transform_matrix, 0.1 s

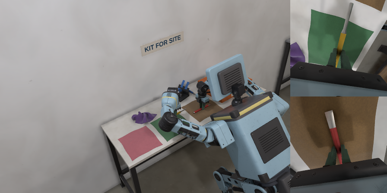R 494 15 16, -1 0 -100, -100 -1 1, 16. L 490 295 94, 1 0 -100, -100 -6 -1, 14. Base. Camera -639 1034 1213, 75 -35 -56, -49 -86 -13
right matrix: 0.008 -1.000 -0.009 0.494 -1.000 -0.008 0.001 0.015 -0.001 0.009 -1.000 0.016; gripper: 0.016
left matrix: 0.060 -0.998 0.006 0.490 -0.998 -0.060 -0.001 0.295 0.002 -0.006 -1.000 0.094; gripper: 0.014
base: 0.000 0.000 0.000

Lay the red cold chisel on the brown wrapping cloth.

right matrix: 0.008 -1.000 -0.009 0.494 -1.000 -0.008 0.002 0.015 -0.002 0.009 -1.000 0.017; gripper: 0.000
left matrix: 0.060 -0.998 0.006 0.490 -0.998 -0.060 -0.001 0.295 0.002 -0.006 -1.000 0.095; gripper: 0.000
